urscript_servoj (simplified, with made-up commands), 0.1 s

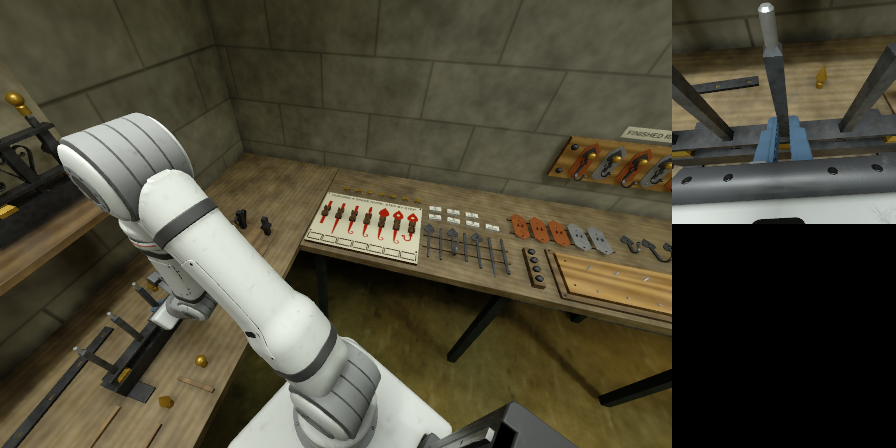R joints -11 36 137 -16 -49 2, 565 144 118, 74 35 -57, 43 -90 1, 11. Torso joints 539. Base. Camera -21 89 774, 48 -53 -70, -74 -67 0
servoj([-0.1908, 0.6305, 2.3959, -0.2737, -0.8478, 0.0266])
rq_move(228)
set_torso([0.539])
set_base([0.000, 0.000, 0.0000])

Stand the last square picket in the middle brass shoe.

servoj([-0.1909, 0.6532, 2.3951, -0.2703, -0.8702, 0.0209])
rq_move(254)
